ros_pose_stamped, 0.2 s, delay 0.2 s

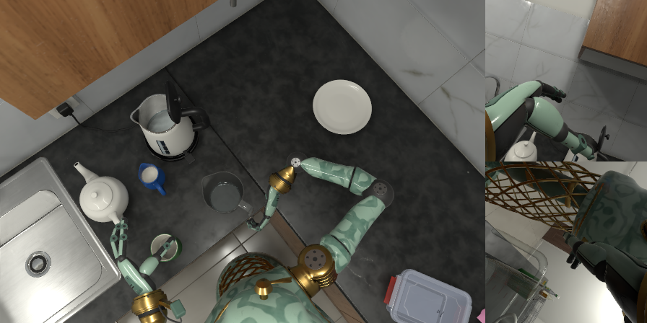R 285 -144 163, 44 79 -42, -89 46 -6, 0, tips 54 80 67, 19 67 88, 4 70 93. L 346 54 457, 57 -76 -32, -82 -51 -26, 81, tips 13 10 103, 18 -89 104, 3 -89 105. Camera 203 -71 1191, 19 -14 -97, -61 -79 0
right_pose: {position: {x: 0.2852, y: -0.1442, z: 0.1632}, orientation: {x: -0.450, y: 0.712, z: 0.259, w: 0.472}}
right_gripper: {position: 0.0000}
right_thumb: {thumb_x: 0.0541, thumb_y: 0.0804, thumb_z: 0.0673}
right_index: {index_x: 0.0193, index_y: 0.0672, index_z: 0.0882}
right_middle: {middle_x: 0.0041, middle_y: 0.0704, middle_z: 0.0933}
left_pose: {position: {x: 0.3460, y: 0.0545, z: 0.4565}, orientation: {x: 0.669, y: -0.459, z: 0.555, w: 0.183}}
left_gripper: {position: 0.0806}
left_thumb: {thumb_x: 0.0127, thumb_y: 0.0103, thumb_z: 0.1033}
left_index: {index_x: 0.0178, index_y: -0.0890, index_z: 0.1043}
left_middle: {middle_x: 0.0034, middle_y: -0.0895, middle_z: 0.1053}

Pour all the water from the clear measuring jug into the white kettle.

right_pose: {position: {x: 0.2913, y: -0.1363, z: 0.1316}, orientation: {x: -0.438, y: 0.719, z: 0.254, w: 0.476}}
right_index: {index_x: 0.0192, index_y: 0.0676, index_z: 0.0888}
right_middle: {middle_x: 0.0041, middle_y: 0.0704, middle_z: 0.0934}
left_pose: {position: {x: 0.3463, y: 0.0545, z: 0.4565}, orientation: {x: 0.669, y: -0.459, z: 0.556, w: 0.183}}
